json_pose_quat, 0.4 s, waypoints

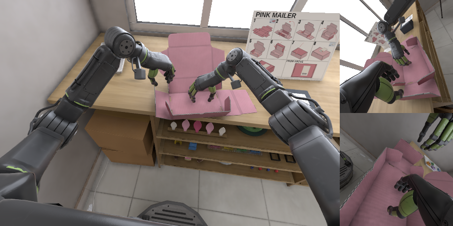R 593 -63 832, 0 -4 -100, -9 100 -4, 53, tips 15 13 124, 21 81 125, 4 81 125, -12 82 122, -28 84 109. L 551 106 954, 16 3 -99, -50 86 -6, 34, tips 15 -22 124, 21 -71 125, 4 -71 125, -12 -72 122, -27 -74 109. Base. Head 8 53. Camera 98 11 1369, 59 8 -80, 14 -99 0
{"right": {"position": [0.593, -0.063, 0.832], "rotation": [0.001, 0.045, -0.999, 0.018], "gripper": 0.053, "thumb": [0.015, 0.013, 0.124], "index": [0.021, 0.081, 0.125], "middle": [0.004, 0.081, 0.125], "ring": [-0.012, 0.082, 0.122], "little": [-0.028, 0.084, 0.109]}, "left": {"position": [0.551, 0.106, 0.954], "rotation": [0.083, -0.262, 0.961, -0.009], "gripper": 0.034, "thumb": [0.015, -0.022, 0.124], "index": [0.021, -0.071, 0.125], "middle": [0.004, -0.071, 0.125], "ring": [-0.012, -0.072, 0.122], "little": [-0.027, -0.074, 0.109]}, "base": [0.000, 0.000, 0.000], "head": [0.141, 0.924]}

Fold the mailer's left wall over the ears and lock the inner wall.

{"right": {"position": [0.593, -0.063, 0.814], "rotation": [-0.005, 0.048, -0.999, 0.021], "gripper": 0.054, "thumb": [0.015, 0.012, 0.124]}, "left": {"position": [0.550, 0.106, 0.954], "ring": [-0.012, -0.071, 0.122]}, "head": [0.143, 0.922]}
